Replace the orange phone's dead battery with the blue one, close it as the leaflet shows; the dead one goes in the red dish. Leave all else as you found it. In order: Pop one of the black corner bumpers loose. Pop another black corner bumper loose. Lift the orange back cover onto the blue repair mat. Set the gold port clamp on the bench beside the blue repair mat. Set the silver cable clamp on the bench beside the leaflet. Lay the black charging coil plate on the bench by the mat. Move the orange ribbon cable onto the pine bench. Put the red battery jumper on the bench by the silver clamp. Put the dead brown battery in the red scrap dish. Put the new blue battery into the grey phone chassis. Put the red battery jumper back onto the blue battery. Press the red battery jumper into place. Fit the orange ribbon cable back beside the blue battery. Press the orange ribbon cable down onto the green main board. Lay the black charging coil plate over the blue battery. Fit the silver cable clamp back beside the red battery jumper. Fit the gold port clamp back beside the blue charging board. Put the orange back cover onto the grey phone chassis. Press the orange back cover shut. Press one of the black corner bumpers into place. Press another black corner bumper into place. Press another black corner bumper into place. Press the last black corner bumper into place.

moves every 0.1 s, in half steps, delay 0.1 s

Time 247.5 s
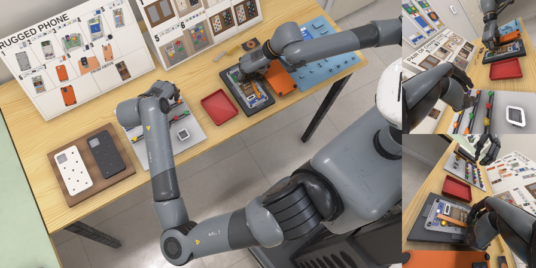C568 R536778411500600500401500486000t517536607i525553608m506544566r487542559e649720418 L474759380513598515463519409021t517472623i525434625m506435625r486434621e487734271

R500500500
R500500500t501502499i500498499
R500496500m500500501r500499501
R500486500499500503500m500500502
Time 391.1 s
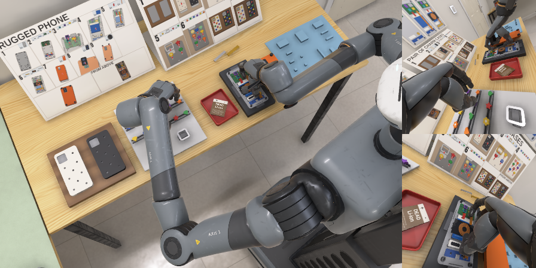C568 R535775407498600501468499595021t518520608i526572609m506544575r487540567e628727417 L474759380513598515463519409021t517472623i525434625m506435625r486434621e487734271

R456496565506492498500i500495500e479476511
R447498580503492501500t500505500i500495500e480472513
R446500586501490502500t500495499i500498499m500500499r500500499e478476510
R445500584498490501500t500494500i500498500m500501500r500501500e476482506
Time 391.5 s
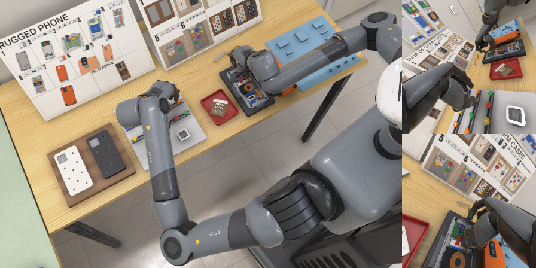C568 R524775423499600504462496592010t518528608i526564609m506544575r487540567e623722419 L473759380513598515463519409021t517472623i525434625m506435625r486434621e487734271

R447498583498490501500t499500500i500499500m500500501e470482505
R451502575501492502500t500503500m500500501e471486503
R459508561501492502500t500505500e473492499
R477520534t500501499i500498499m500500499e482502495
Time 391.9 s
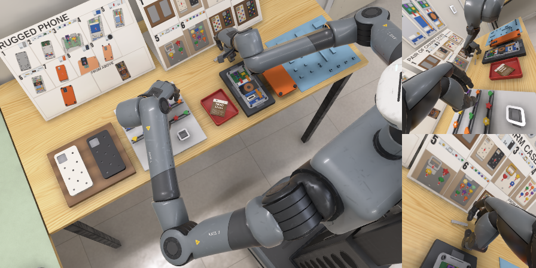C568 R513775439499600503456497590010t517528608i525563609m506544575r487541567e616719420 L473759380513598515463519409021t517472623i525434625m506435625r486434621e487734271

R492528513t500503499i499496499m500500498r500500498e496510493
R499534503t500499500i500500501m500500499r500499500e500514493
R500532500t500502500i500499500r500499500e498512494
R502522499t500500501i500502501m500500501
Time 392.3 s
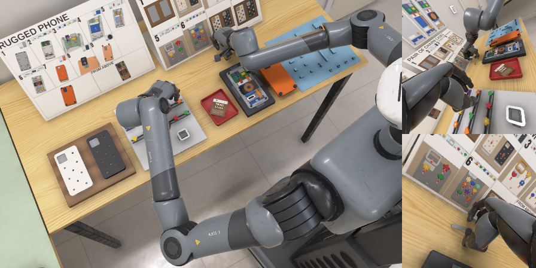C568 R512782441499600503456496589007t517529607i525561609m506544574r487540566e615721418 L473759380513598515463519409021t517472623i525434625m506435625r486434621e487734271

Rt500501500
hold
Ri500501500
R500500500
R498506501
